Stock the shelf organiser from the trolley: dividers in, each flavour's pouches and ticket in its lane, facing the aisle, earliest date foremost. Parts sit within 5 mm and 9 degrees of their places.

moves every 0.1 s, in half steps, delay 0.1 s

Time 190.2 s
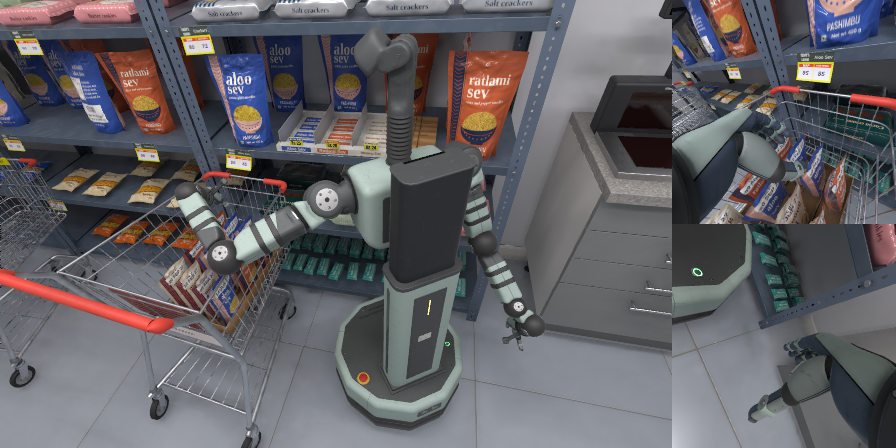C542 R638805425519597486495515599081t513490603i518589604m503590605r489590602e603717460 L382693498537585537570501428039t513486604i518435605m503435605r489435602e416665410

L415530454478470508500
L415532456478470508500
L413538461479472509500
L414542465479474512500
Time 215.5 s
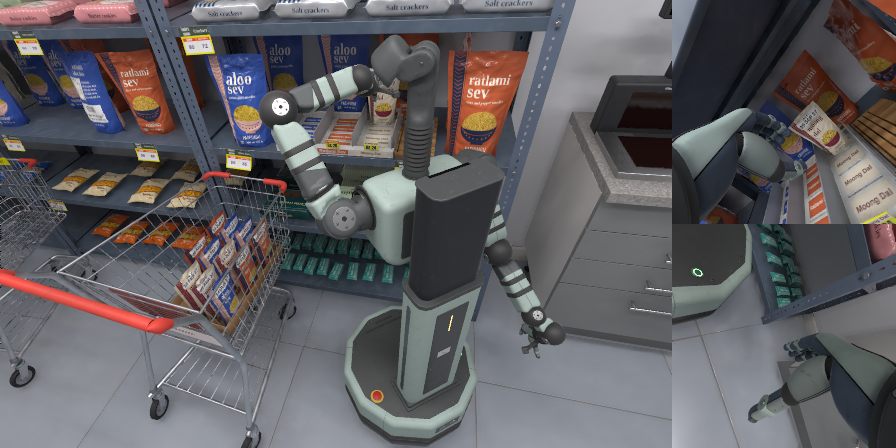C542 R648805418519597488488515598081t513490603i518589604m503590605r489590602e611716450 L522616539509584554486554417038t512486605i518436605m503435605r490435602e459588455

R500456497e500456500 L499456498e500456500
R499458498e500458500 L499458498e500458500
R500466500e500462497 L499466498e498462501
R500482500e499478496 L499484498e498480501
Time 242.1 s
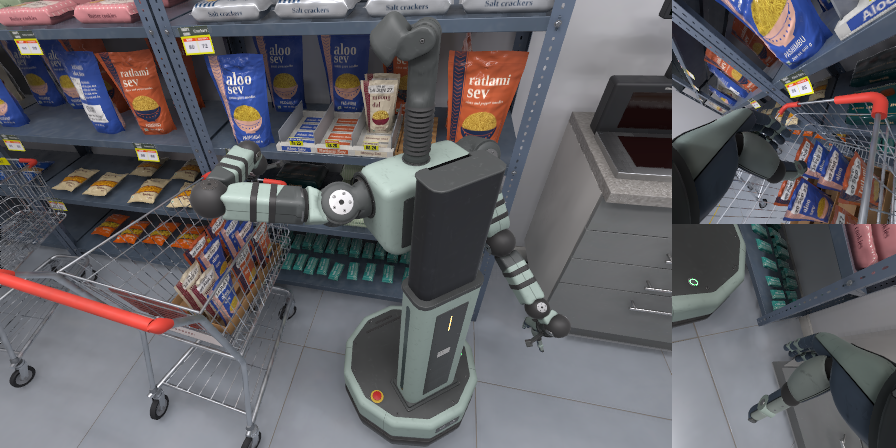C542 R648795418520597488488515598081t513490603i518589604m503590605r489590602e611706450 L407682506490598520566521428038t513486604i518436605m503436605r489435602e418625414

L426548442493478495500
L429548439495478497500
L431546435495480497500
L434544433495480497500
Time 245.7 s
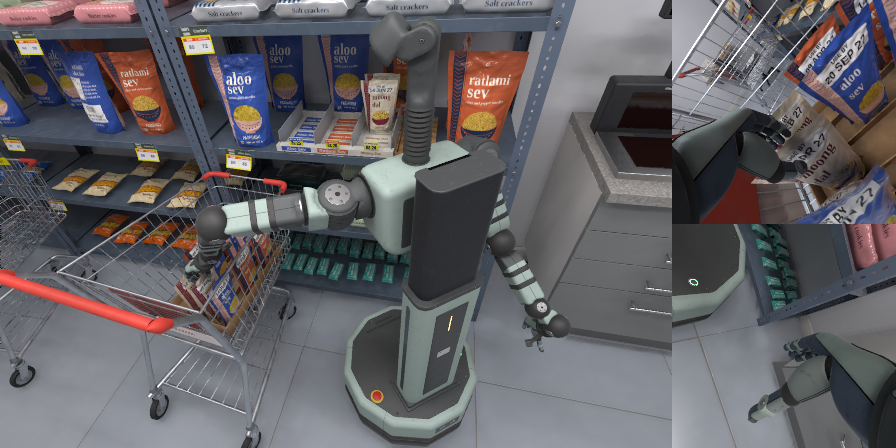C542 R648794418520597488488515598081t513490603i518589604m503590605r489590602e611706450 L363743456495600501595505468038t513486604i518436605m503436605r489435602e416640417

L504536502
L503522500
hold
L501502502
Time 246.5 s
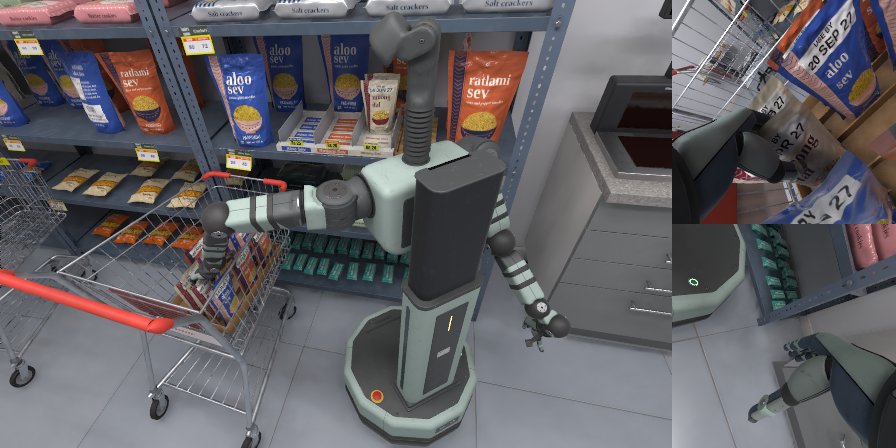C542 R648794418520597488488515598081t513490603i518589604m503590605r489590602e611706450 L363750456496600502594505468035t513484604i518437605m503437605r489437602e416643422

Lt500496500i500504500m500504500r500506500
Lt500496500i500504500m500504500r500506500
Li500504500m500504500r500506500
Lt500496500i500504500m500504500r500506500
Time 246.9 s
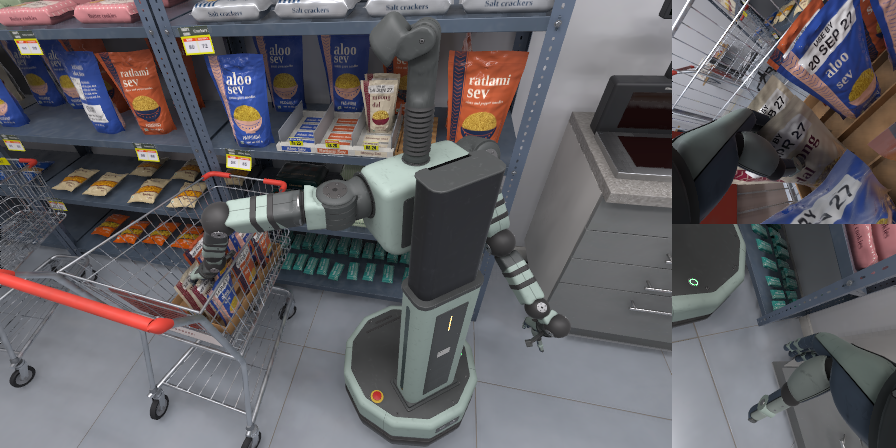C542 R648794418520597488488515598081t513490603i518589604m503590605r489590602e611706450 L363750456496600502594505468025t513480604i518442605m504442605r489444602e416643422

Lt500495500i500504500m500505500r500506500
Li500504500r501506500
Lt500495500i500505500m500505500
Lt499494500i500505500m500505500
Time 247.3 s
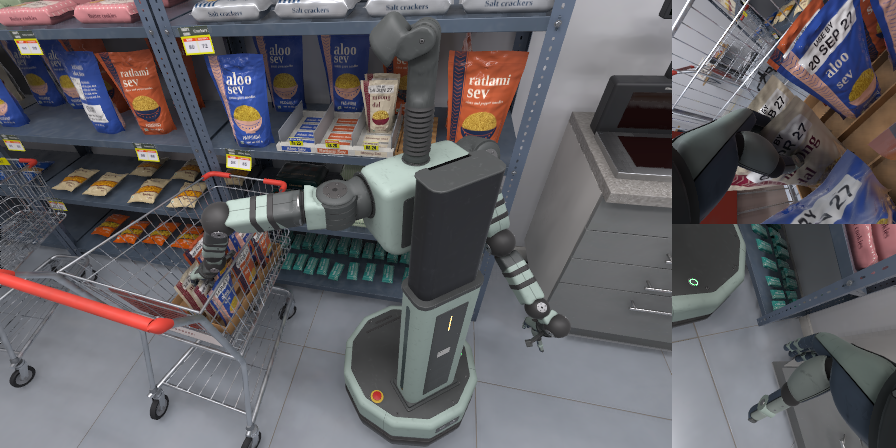C542 R648794418520597488488515598081t513490603i518589604m503590605r489590602e611706450 L363750456496600502594505468018t513477605i518446605m504447605r489451603e416643422

Lt499494500i500505500m500505500
Lt499493499i500506500m500504500
Lt500494498i500503499m500501499r500503499
Lt500493498i500503499m500502499r500505499
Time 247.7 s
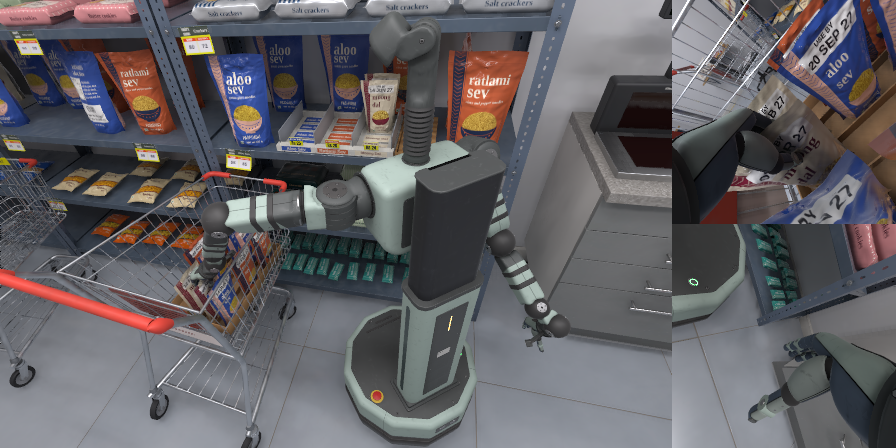C542 R648794418520597488488515598081t513490603i518589604m503590605r489590602e611706450 L363750456496600502594505468010t512474605i518450606m504452606r490452603e416643422

Lr500505499
hold
hold
Lr500502500
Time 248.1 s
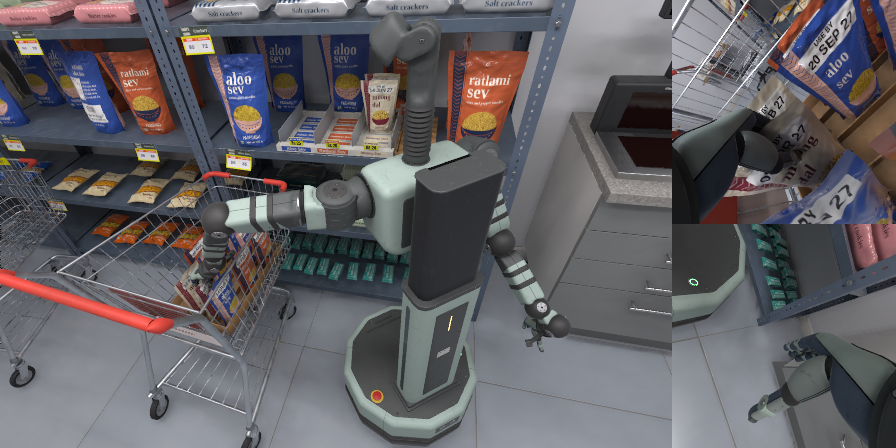C542 R648794418520597488488515598081t513490603i518589604m503590605r489590602e611706450 L363750456496600502594505468007t513472605i518451605m504453605r490456602e416643422

hold
L503492500
L502484499
L499468498
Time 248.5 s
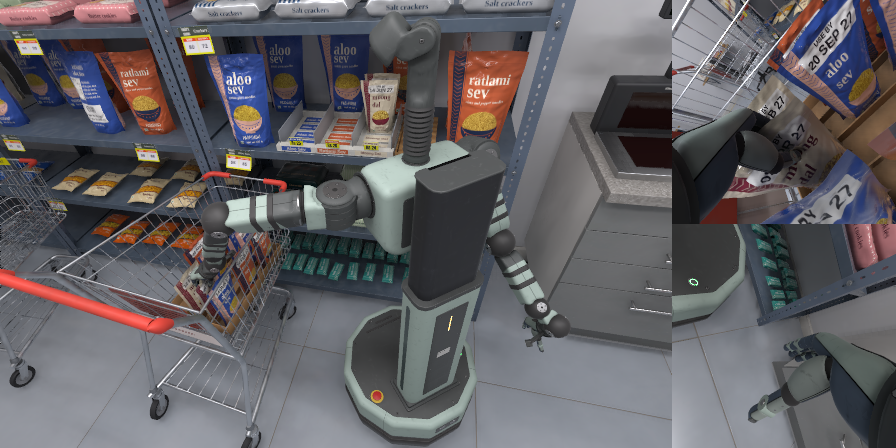C542 R648794418520597488488515598081t513490603i518589604m503590605r489590602e611706450 L363750456496600502595505468007t513471604i518451605m504453605r490456603e416642421

L499450498498500501500
L497430497500498503500
L499416496e518500399
L502410496
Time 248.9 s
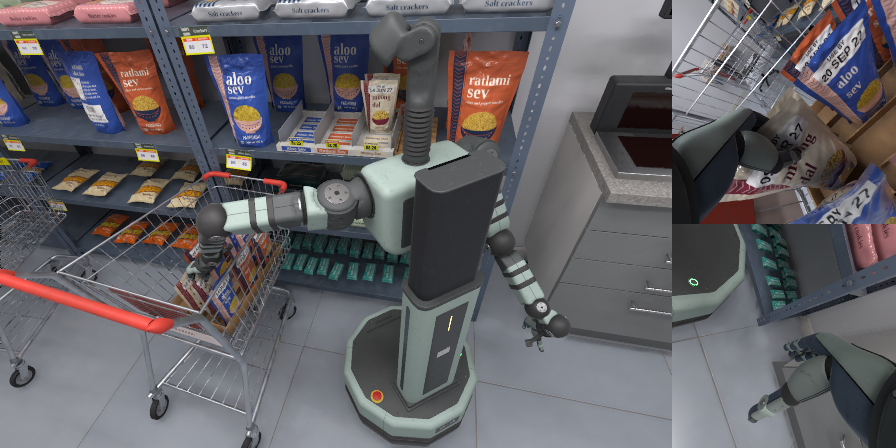C542 R648794418520597488488515598081t513490603i518589604m503590605r489590602e611706450 L363738456495600502595505468006t513471604i518451605m504453605r489456603e418639407

L503404497e535560401
L503402500500502503500
L502398496499500506500
L503394500502500509500
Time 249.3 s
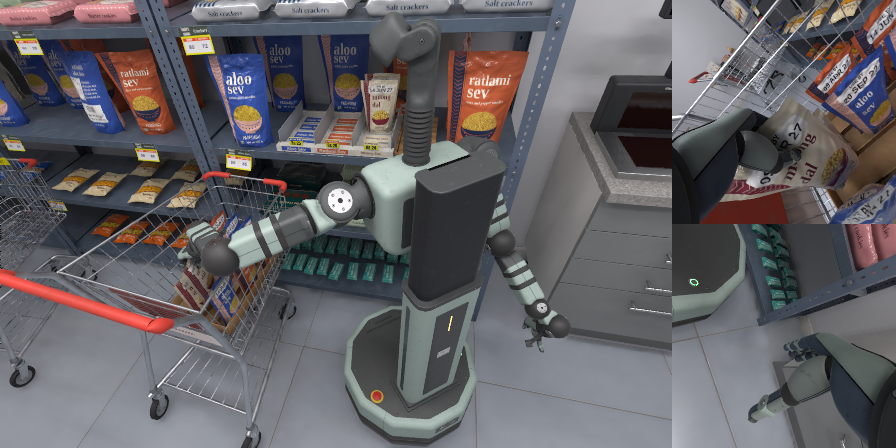C542 R648794418520597488488515598081t513490603i518589604m503590605r489590602e611707450 L363719456494600502594507468006t513471604i518451605m504453605r489457603e425650391

L504396499503500510500
L504404499503500510500
L503416500504498507500
L501438502501500504500
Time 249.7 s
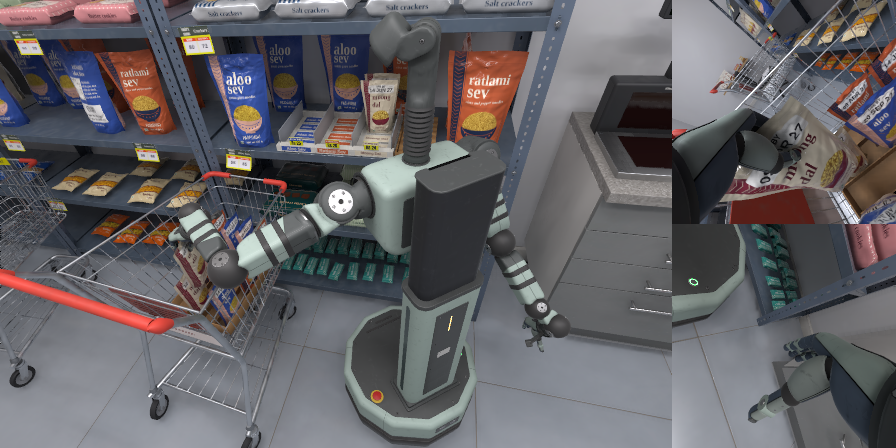C542 R648794418520597488488515598081t513490603i518589604m503590605r489590602e611707450 L363698456487599505594514468006t513471604i518451605m504453605r490457603e426652388

L501460502500500503500
hold
L501494502
hold
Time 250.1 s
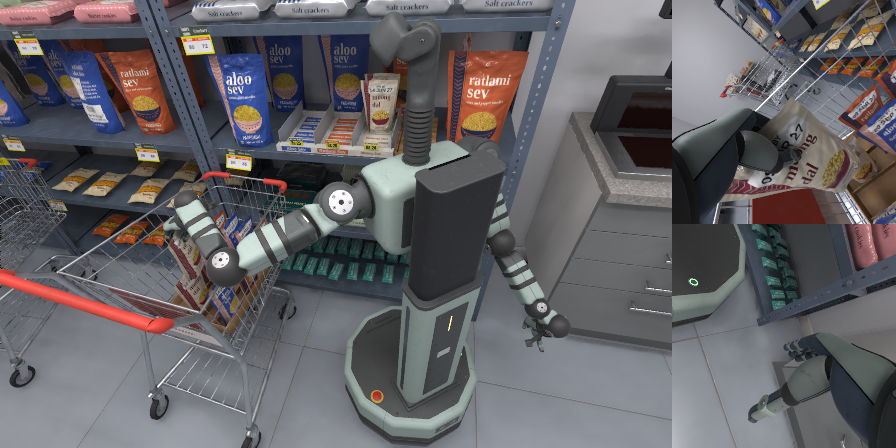C542 R648794418520597488488515598081t513490603i518589604m503590605r489590602e611707450 L363691456485599505594516468006t513471604i518451605m504453605r490457603e426651389

hold
hold
hold
L508494506500502500500
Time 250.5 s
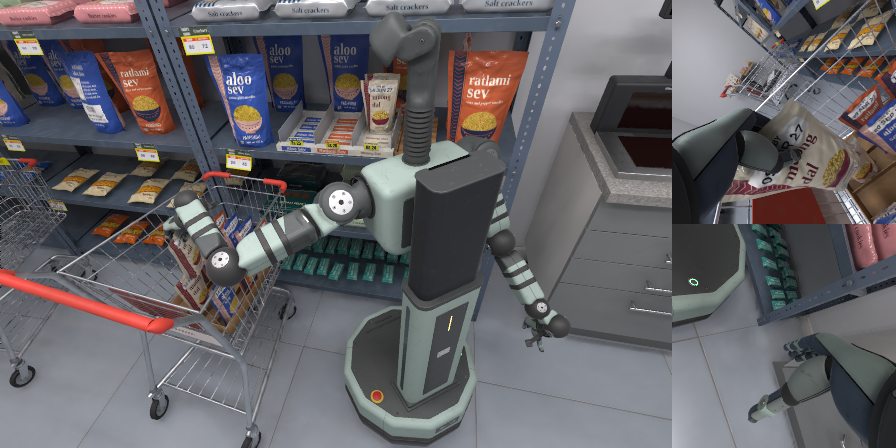C542 R648794418520597488488515598081t513490603i518589604m503590605r489590602e611707450 L363691456485599505594516468006t513471604i518451605m504453605r490457603e426651389

L516490516501504502500
L523484528501508502500
L532480539500512500500
L543472552498518501500
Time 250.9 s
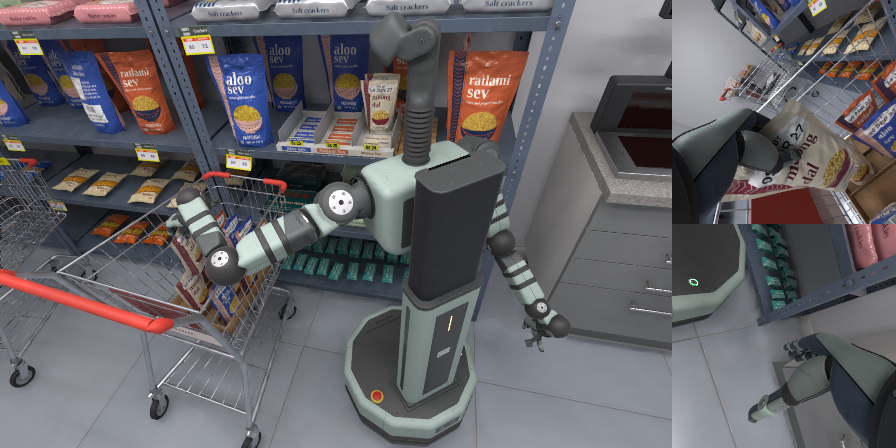C542 R648794418520597488488515598081t513490603i518589604m503590605r489590602e611707450 L366689460485599506592517464006t513470604i518451605m504453605r490457603e425649390

L552466563498520501500
L560462572501522502500
L567460577501524502500
L568458579500526500500
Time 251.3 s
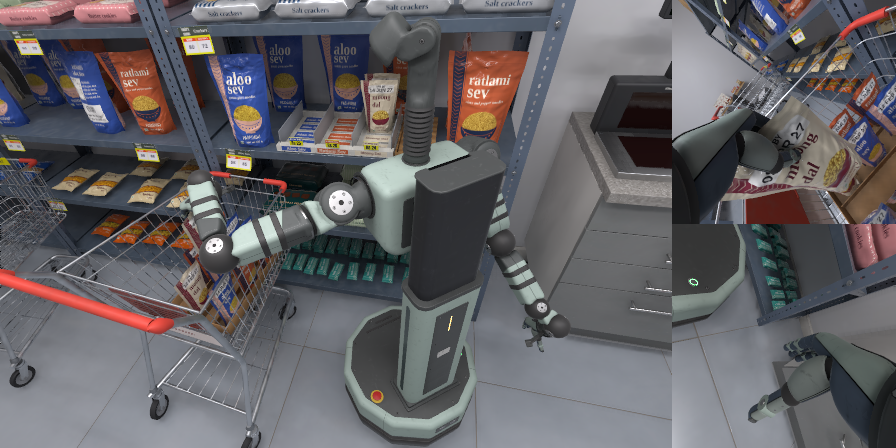C542 R648794418520597488488515598081t513490603i518589604m503590605r489590602e611707450 L377682474485598509585518451006t513470604i518451605m504453605r490457603e421641396

L568456579500526500500
L572456578501526502500
L575456575501528502500
L577456568501528502500
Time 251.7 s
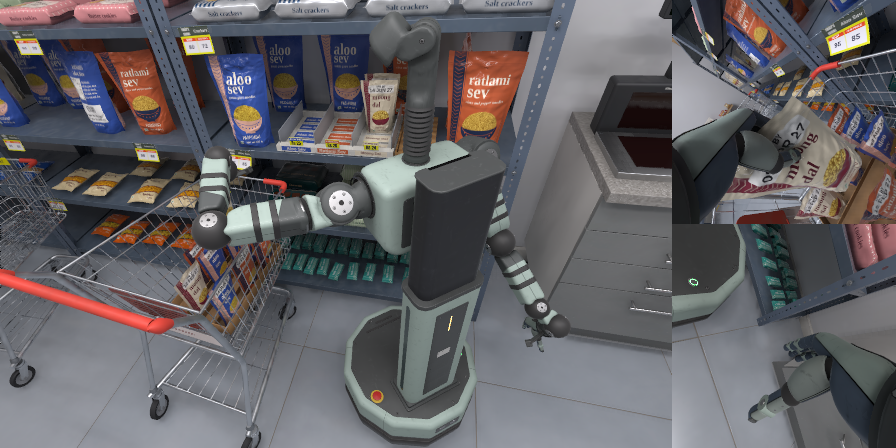C542 R648794418520597488488515598081t513490603i518589604m503590605r489590602e611707450 L392673491486598512574519435006t513470604i518451605m504453605r490457603e418630406

L580456566501526502500
L585456562500526500500
L588454557502526499500
L590454555503526500500
